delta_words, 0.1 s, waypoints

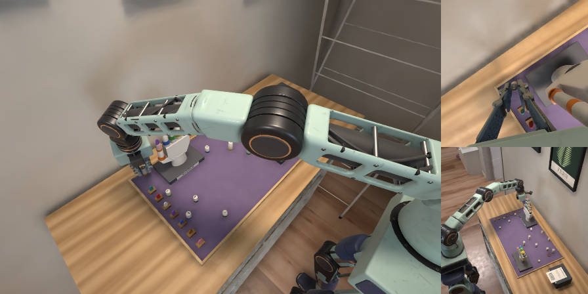R -259 605 435, -10 97 21, 90 0 44, 17. Base. Camera 658, 0 75 66, 100 0 0

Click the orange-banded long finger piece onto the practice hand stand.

R right 19 up 68 near 10 cw 8 close 17 B500500500
